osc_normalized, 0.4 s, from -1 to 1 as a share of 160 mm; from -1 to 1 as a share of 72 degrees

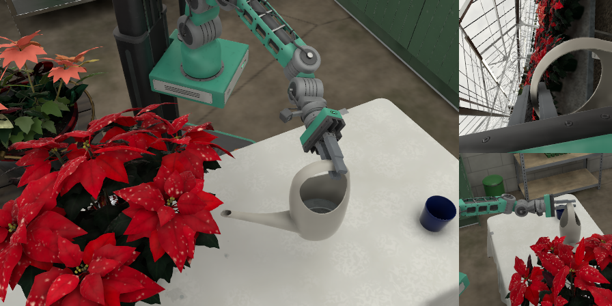R 617 -532 371, 49 -87 0, -37 -21 -90, 12. Camera 600 -1176 1163, -22 60 -77, 94 34 -1

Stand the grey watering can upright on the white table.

[0.260, 0.083, -0.273, -0.020, 0.047, 0.003, 0.99]
